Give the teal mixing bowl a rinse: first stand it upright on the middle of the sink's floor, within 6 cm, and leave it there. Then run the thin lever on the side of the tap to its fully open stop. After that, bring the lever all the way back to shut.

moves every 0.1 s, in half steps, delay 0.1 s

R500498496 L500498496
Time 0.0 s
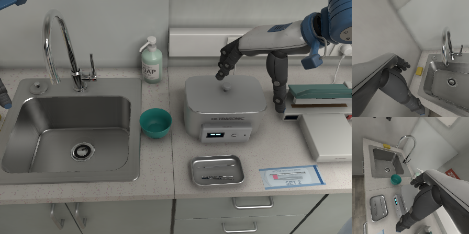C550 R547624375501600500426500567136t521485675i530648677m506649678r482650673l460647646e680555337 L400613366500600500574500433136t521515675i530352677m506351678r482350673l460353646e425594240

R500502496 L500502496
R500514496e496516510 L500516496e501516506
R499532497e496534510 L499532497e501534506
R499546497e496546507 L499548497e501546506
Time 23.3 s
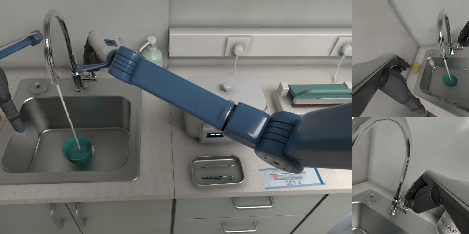C550 R434666445456586524480464591000t522553677i530572677m505575677r483571673l461573655e566632350 L400633366500600500574500433136t521515675i530352677m506351678r482350673l460353646e425614240

R504486543466500498500
R505490538469500497500
R505492529478500498500
R505494522484500499500
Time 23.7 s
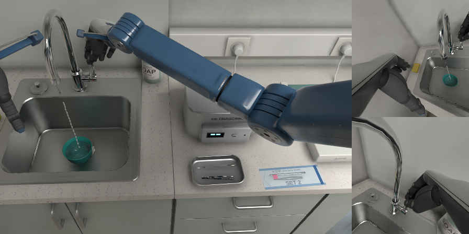C550 R434665453457590504479486597000t523553677i530572678m505574677r483571673l461573655e560624359 L399633366500600500574500433136t521515675i530352677m506351678r482350673l460353646e425614240

R505494510491500499500 L502496497
Rt499517494i499494497m501497498
hold
hold
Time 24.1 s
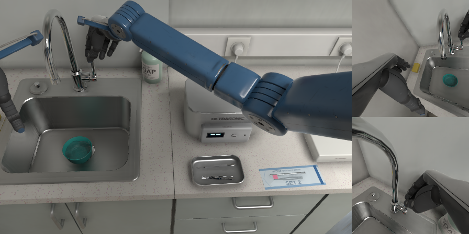C550 R434665454457590498479492597000t523552677i530572677m506574676r483571673l461573655e559622361 L400633366500600500574500433136t521515675i530352677m506351678r482350673l460353646e425614240

R506492506t499515495i500495498m500497498
R507490504t499506498i500498499m500499499
R509488505t500500501i500501500m500501500
R510486504t500499500r500501500l500501500
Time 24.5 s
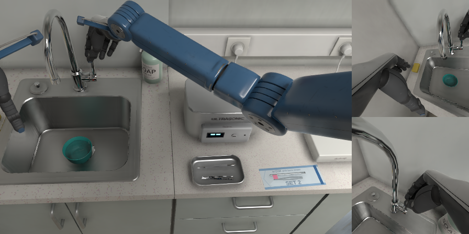C550 R434664454457591498479492597001t523551677i530572677m506574676r483571673l461573655e559622361 L400633366500600500574500433136t521515675i530352677m506351678r482350673l460353646e425614240

R516474501i500501500m500502501r500502500l500502500
R522458495r500502500l500502500
R531436488t500501499i500500499m500503500r500503500l500503500e523490516
R536424475t500501499m500502500r500502500l500502500 L500498496
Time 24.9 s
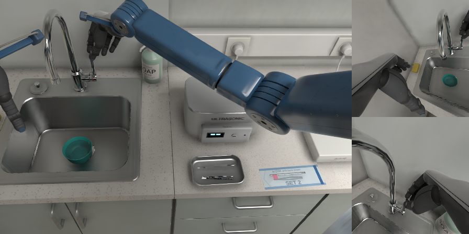C550 R438658455457590499479491597005t523549678i530575677m506576677r483573673l461575655e564622362 L400633366500600500574500433136t521515675i530352677m506351678r482350673l460353646e425614240

R538428450t499498500i500507501m500506501r500508500l500508500
R534442427t499495499i500511501m500509501r500509499l500510500 L500498496
R531456416t499492500i500513501m500512501r500509499l500515500
R527464418t499490499i500512500m500512500r500511500l500514500
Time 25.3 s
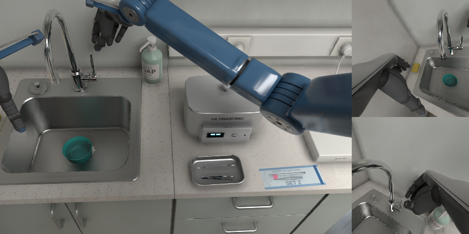C550 R445645444457590500480490597016t522546677i530583678m506584677r483581672l461585655e574625360 L400633366500600500574500433136t521515675i530352677m506351678r482350673l460353646e425614240

R522474434t499490500i500512500m500511500r500512501l500514500
R514482455t500490500i500511500m500511500r500513501l500512500
R506492475t500489500i500511500m500511500r500513500l500511500 L499498497
R500496488t500489500i500511500m500511500r500514500l500511500
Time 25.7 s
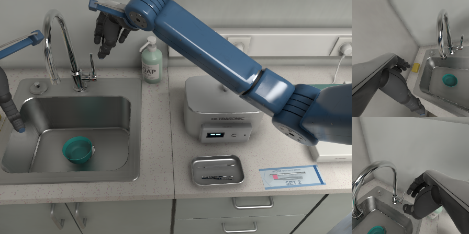C550 R449640433457590500480490597044t521534677i530598678m506599677r483596673l461602655e578628358 L400633366500600500574500433136t521515675i530352677m506351678r482350673l460353646e425614240

Rt500489500i500511500m500511500r500514500l500511500
Rt500492500i500508500r500510500l500508500
Rt500496500
hold
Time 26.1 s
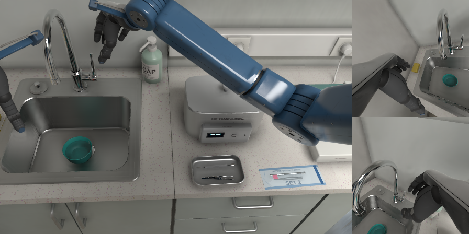C550 R449640432457590499479491597068t521521677i530611678m506611677r483612673l461615655e578628358 L400633366500600500574500433136t521515675i530352677m506351678r482350673l460353646e425614240

R501494494
R501494494
hold
hold
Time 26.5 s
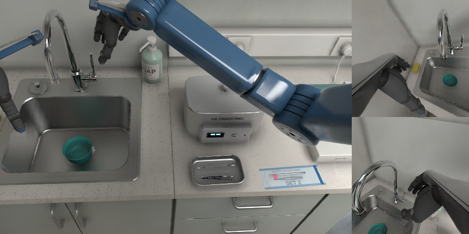C550 R449640432457590499479491597069t521521677i530612678m506612677r483613673l461615655e578628358 L400633366500600500574500433136t521515675i530352677m506351678r482350673l460353646e425614240

hold
hold
hold
hold
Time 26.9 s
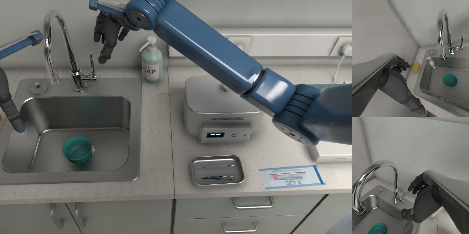C550 R449640432457590499479492597069t521521677i530612678m506612677r483613673l461615655e578628358 L400633366500600500574500433136t521515675i530352677m506351678r482350673l460353646e425614240

hold
hold
hold
hold
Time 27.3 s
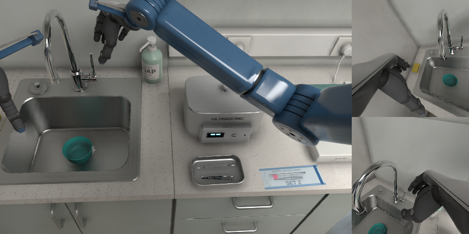C550 R449640432457590499479492597069t521521677i530612678m506612677r483613673l461615655e578628358 L400633366500600500574500433136t521515675i530352677m506351678r482350673l460353646e425614240

hold
hold
hold
hold
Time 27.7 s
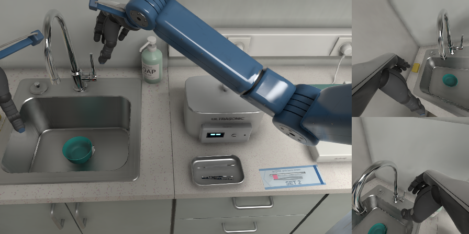C550 R449640432457590499479492597069t521521677i530612678m506612677r483613673l461615655e578628358 L400633366500600500574500433136t521515675i530352677m506351678r482350673l460353646e425614240

hold
hold
hold
hold
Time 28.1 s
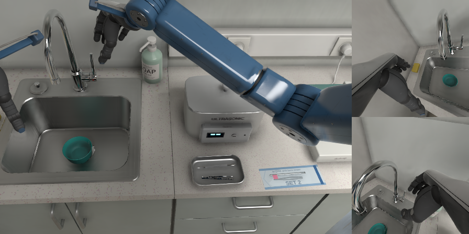C550 R449640432457590499479492597069t521521677i530612678m506612677r483613673l461615655e578628358 L400633366500600500574500433136t521515675i530352677m506351678r482350673l460353646e425614240

done
